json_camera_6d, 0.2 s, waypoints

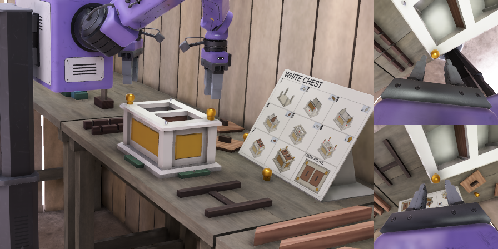R 74 -91 1787, -4 97 26, -31 -26 91, 46. L -175 -141 1926, -4 97 26, -22 24 -95, 46. Base. Camera 1417, 5 -97 -26
{"right": {"position": [0.074, -0.091, 1.787], "rotation": [-0.950, 0.041, -0.310, -0.310, -0.259, 0.915], "gripper": 0.046}, "left": {"position": [-0.175, -0.141, 1.926], "rotation": [0.974, 0.096, -0.204, -0.221, 0.240, -0.945], "gripper": 0.046}, "base": [0.000, 0.000, 0.000]}

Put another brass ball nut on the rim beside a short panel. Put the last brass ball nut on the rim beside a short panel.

{"right": {"position": [0.074, -0.091, 1.786], "rotation": [-0.950, 0.041, -0.310, -0.310, -0.259, 0.915], "gripper": 0.046}, "left": {"position": [-0.175, -0.141, 1.926], "rotation": [0.974, 0.096, -0.204, -0.221, 0.240, -0.945], "gripper": 0.046}, "base": [0.002, 0.000, -0.039]}
